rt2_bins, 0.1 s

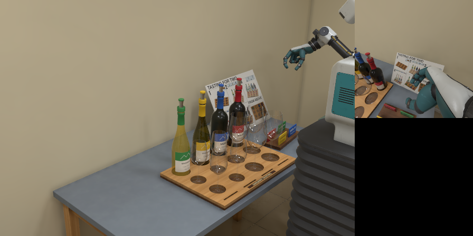R 504 -421 373, -2 55 -84, 99 11 5, 38, tips 15 20 124, 24 73 125, 6 73 125, -10 41 66, -21 39 60. Base. Camera -586 1497 989, 65 -65 -39, -71 -71 0

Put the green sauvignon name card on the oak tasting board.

0 128 128 109 128 128 128 164 128 128 128 128 128 128 128 128 128 128 128 128 128 128 128 128 128 128
